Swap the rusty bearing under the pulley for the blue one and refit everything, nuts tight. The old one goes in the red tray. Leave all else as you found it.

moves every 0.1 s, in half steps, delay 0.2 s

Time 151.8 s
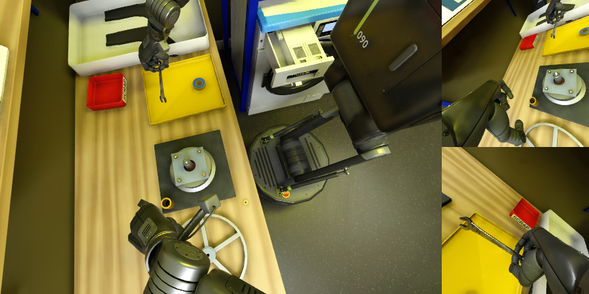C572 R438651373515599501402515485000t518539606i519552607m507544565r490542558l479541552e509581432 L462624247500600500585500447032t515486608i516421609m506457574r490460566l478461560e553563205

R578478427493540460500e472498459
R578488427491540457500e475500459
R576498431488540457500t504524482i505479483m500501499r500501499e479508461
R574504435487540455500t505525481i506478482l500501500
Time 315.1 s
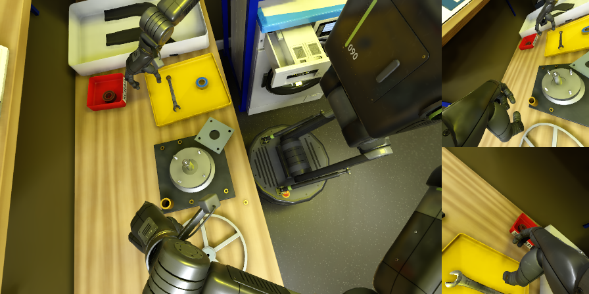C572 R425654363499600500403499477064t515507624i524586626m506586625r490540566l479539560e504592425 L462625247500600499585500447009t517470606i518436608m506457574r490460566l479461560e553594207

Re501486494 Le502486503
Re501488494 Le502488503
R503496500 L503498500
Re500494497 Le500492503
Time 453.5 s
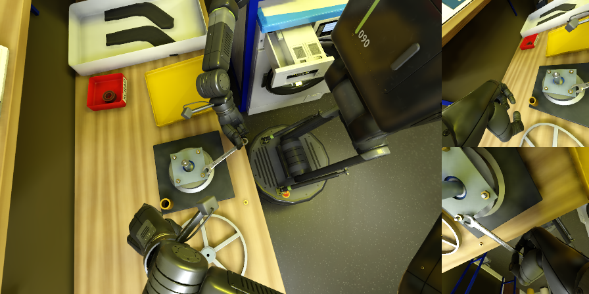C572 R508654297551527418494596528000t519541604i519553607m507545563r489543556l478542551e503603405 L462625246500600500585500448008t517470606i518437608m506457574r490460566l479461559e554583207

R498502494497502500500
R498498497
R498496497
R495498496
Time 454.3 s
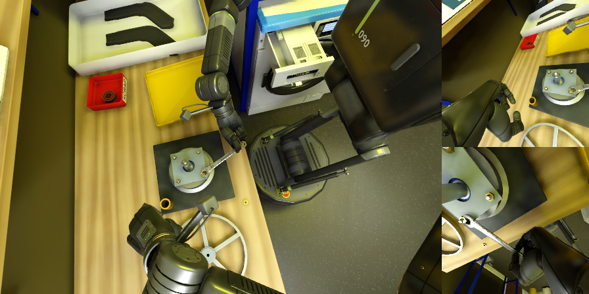C572 R507655295549526417494596526000t519541604i519553607m507545563r489543556l478542551e503604404 L462625246500600500585500448008t517470606i518437608m506457574r490460566l479461559e554583207

R496498495
hold
hold
hold
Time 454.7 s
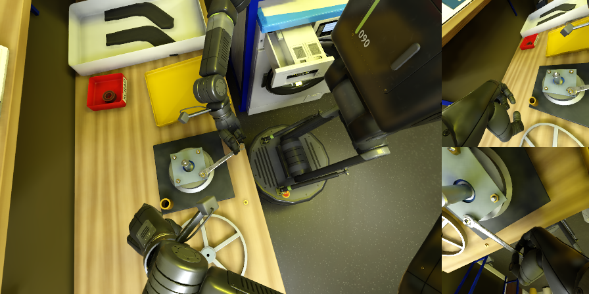C572 R506655293549526417494596526000t519541604i519553607m507545563r489543556l478542551e502603402 L462625246500600500585500448008t517470606i518437608m506457574r490460566l479461559e554583207

hold
R502498496500504500500
R506498491500510500500
R510498483498518501500
R513498478498524501500
R514498475500526500500
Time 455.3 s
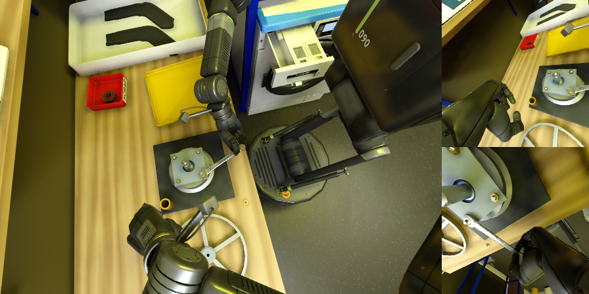C572 R506655292547526415495596527000t519541604i519553607m507545563r489543556l478542551e502603402 L462625246500600500585500448008t517470606i518437608m506457574r490460566l479461559e554583207

R514498472500526500500
R512496469500526500500
R512496466498528501500
R512496466498526501500e516534478
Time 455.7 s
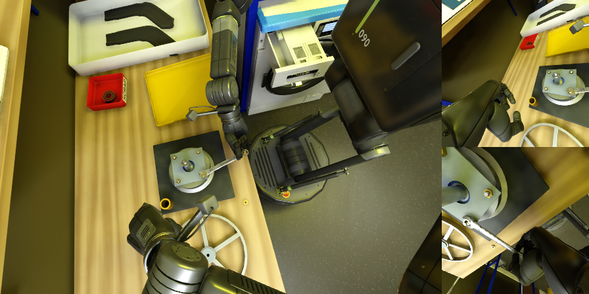C572 R508655289534526410499596527000t518541604i519553606m507545563r489543556l478542551e503605401 L462625246500600500585500448008t517470606i518437608m506457574r490460566l479461559e554583207

R513496463498526501500e555584474
R510496463500526500500e594624465
R508498467500526500500e611624455
R504498472500522500500e594592455
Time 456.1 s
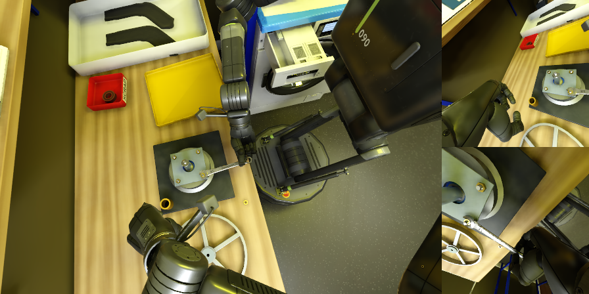C572 R509655283517526405503596527000t518541604i519553606m507545563r489543556l478542551e507613398 L462625247500600500585500448008t517470606i518437608m506457574r490460566l479461559e554583207

R503498478498516501500e569558462
R503498483498510501500e543534471
Re527520475
hold
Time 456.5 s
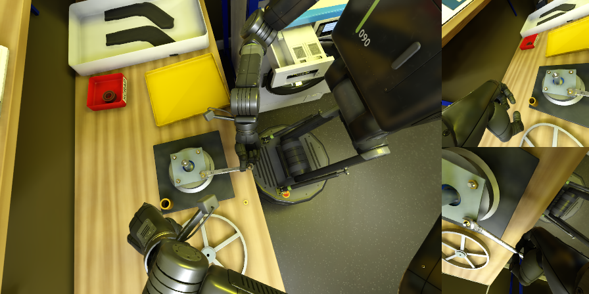C572 R509655279501526404508596526000t518541604i519553606m507545562r489543556l478542551e525631391 L462624247500600500585500448008t517470606i518437608m506457574r490460566l479461559e554583207

hold
R503496483
hold
hold
R502496489500498500500
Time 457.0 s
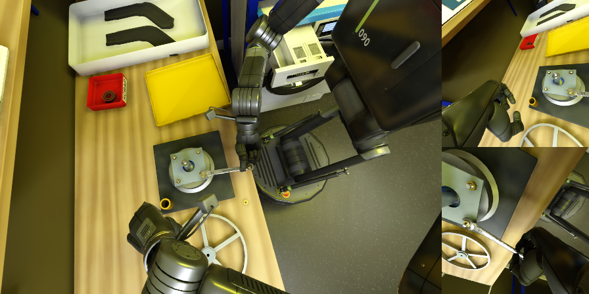C572 R509655279500526403508596526000t518541604i519553606m507545562r489543556l478542551e529634390 L462624247500600500585500448008t517470606i518437608m506457574r490460566l479461559e554583207

R501496494500492500500e505502494
R500498500500488500500e502500499
R502498506500486500500
R510496510
R521494512498496501500
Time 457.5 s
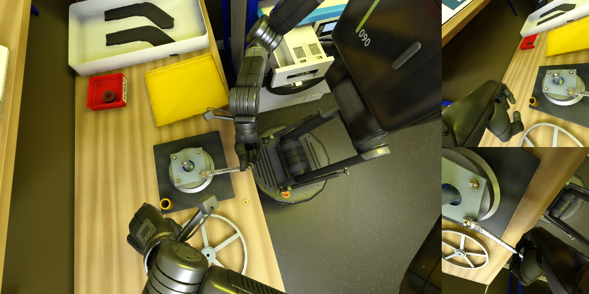C572 R509655279505526404507596526000t518541604i519553606m507545563r489543556l478542551e529634390 L462624246500600500585500448008t517470606i518437608m506457574r490460566l479461559e554583207

R527486513
R524476512500498500500
R508470507500498497500
R486470501501498494500
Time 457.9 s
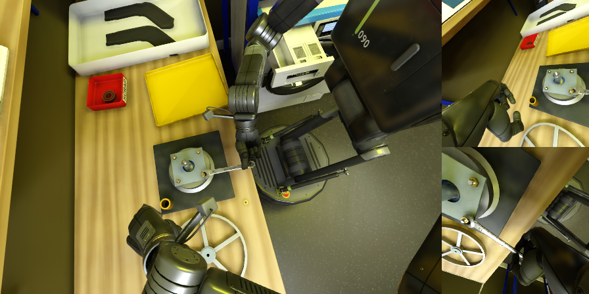C572 R511655280509526404506596526000t519541604i519553606m507545563r489543556l478542551e529634392 L461625246500600500585500448008t517470606i518437608m506457574r490460566l479461559e554583207

R464476495502498493500
R448480491503498490500
R436482490503496488500
R433480490502496486500
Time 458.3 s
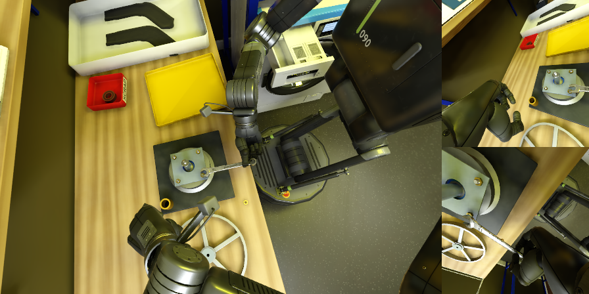C572 R511649281510526404508596527000t518541604i519553606m507545563r489543556l478542551e526632391 L462625246500600500585500448008t517470606i518437608m506457574r490460566l479461559e554583207

R441488491502496489500
R457498492501498492500
R476512498
R490518500
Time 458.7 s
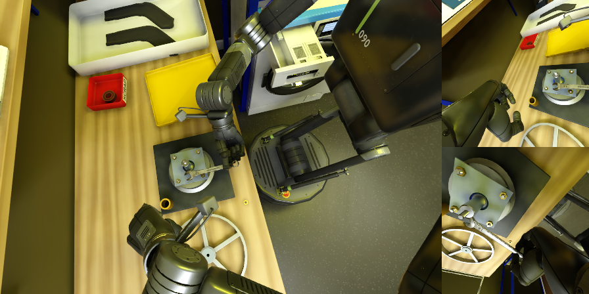C572 R497646278516527405516594529000t518541604i519553606m507545563r489543556l478542551e519627385 L461625246500600500585500448008t517470606i518437608m506457574r490460566l479461559e554583207

R498516501
R501508502
R501502502
hold
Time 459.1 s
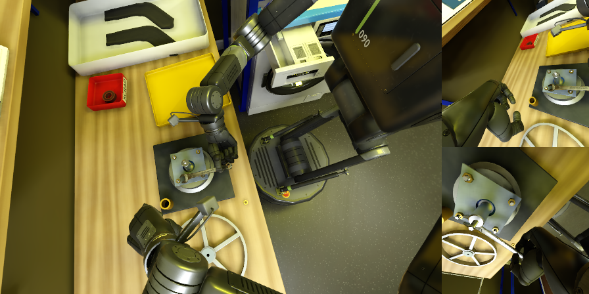C572 R493649278516527405518594530000t518541604i519553606m507545563r489543556l478542551e518626383 L462625246500600500585500448008t517470606i518437608m506457574r490460566l479461559e554583207

hold
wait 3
R501496504
hold
hold
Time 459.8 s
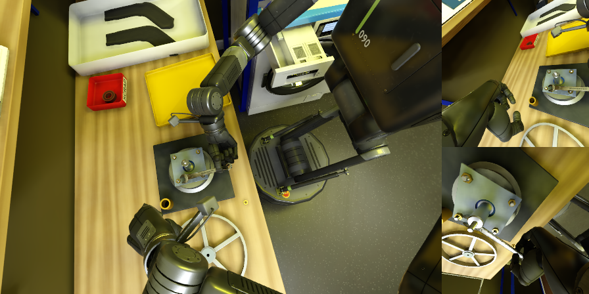C572 R493650278516527405518594530000t518541604i519553606m507545563r489543556l478542551e518627383 L462625246500600500585500448008t517470606i518437608m506457574r490460566l479461559e554583207

hold
hold
hold
R500500503502502499500e493494500
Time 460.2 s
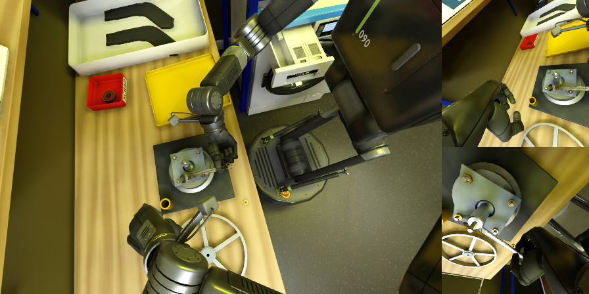C572 R493650278516527405518594530000t518541604i519553606m507545563r489543556l478542551e518627383 L462625246500600500585500448008t517470606i518437608m506457574r490460566l479461559e554583207

R498500501503502500500
R496500501503502500500
R496498501
R496496501
R497496500
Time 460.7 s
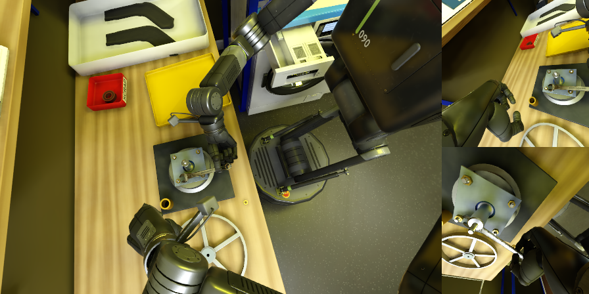C572 R493650278515529405519593531000t518541604i519553606m507545563r489543556l478542551e517626383 L462625246500600500585500448008t517470606i518437608m506457574r490460566l479461559e554583207

R496498498
R493498498
R490496497
R490496497
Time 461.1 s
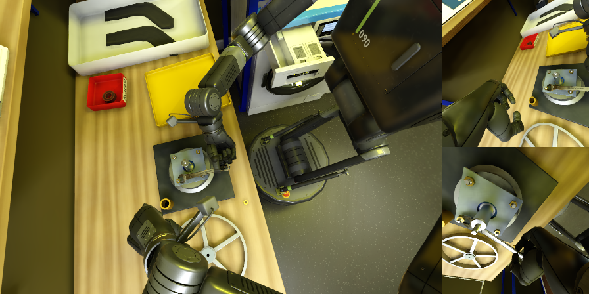C572 R492650277515529405519593531000t518541604i519553606m507545563r489543556l478542551e517625382 L462625246500600500585500448008t517470606i518437608m506457574r490460566l479461559e554583207

R490498497
R493498498
R496498501
hold
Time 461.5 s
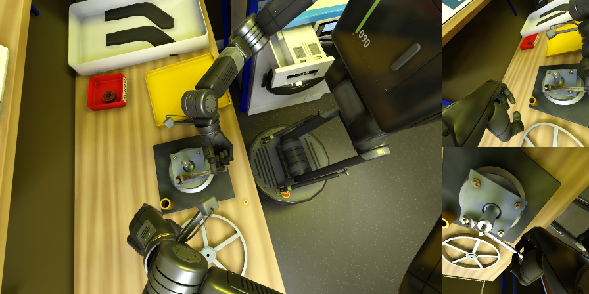C572 R490650276515529405519593531000t518541604i519553606m507545563r489543556l478542551e516625381 L462625246500600500585500448008t517470606i518437608m506457574r490460566l479461559e554583207

hold
hold
hold
R501496502e478480511
Re458458524
